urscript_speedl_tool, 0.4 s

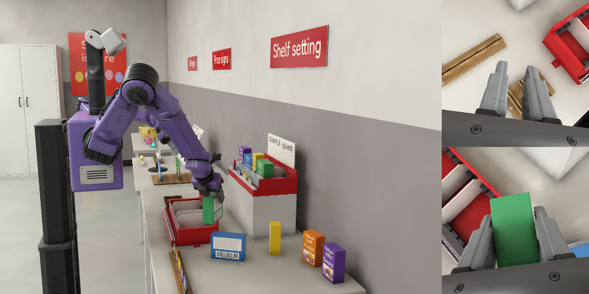R -22 438 1411, 25 77 59, 92 0 -38, 44. L -209 379 1998, 60 71 -37, -53 0 -85, 20. Base. Camera 628, 0 18 98, 100 0 0

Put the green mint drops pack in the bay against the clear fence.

speedl(in_tool([0.048, -0.143, 0.034, 0.44, 0.00, -0.54]), a=5) # right
rq_move(152) # right
speedl(in_tool([0.000, 0.000, 0.000, 0.00, 0.00, 0.00]), a=5) # left
rq_move(200) # left
set_base([0.000, 0.000, 0.000])
